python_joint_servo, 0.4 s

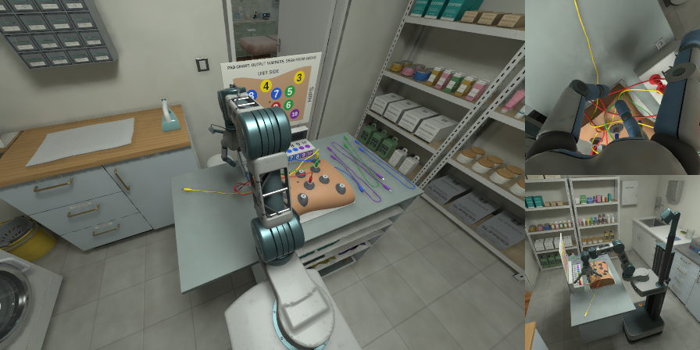R joints -2 3 14 92 1 74 84, 609 -2 1042, -1 -1 -100, 6 -100 1, 20, tips 0 -20 158, 124 0 138, 0 20 157, -124 0 138. Torso joints 595. Base. Camera 15 133 1569, 65 -27 -71, -38 -93 0
arm.servo_j([-0.038, 0.051, 0.253, 1.612, 0.023, 1.283, 1.473])
arm.gripper.move(0.020)
arm.move_thumb(0.000, -0.020, 0.158)
arm.move_index(0.124, 0.000, 0.138)
arm.move_middle(0.000, 0.020, 0.157)
arm.move_ring(-0.124, 0.000, 0.138)
torso.move(0.595)
base.move(0.000, 0.000, 0.000)

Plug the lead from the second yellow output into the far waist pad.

arm.servo_j([-0.133, -0.086, 0.457, 1.450, -0.001, 1.230, 1.184])
arm.move_ring(-0.123, 0.000, 0.138)
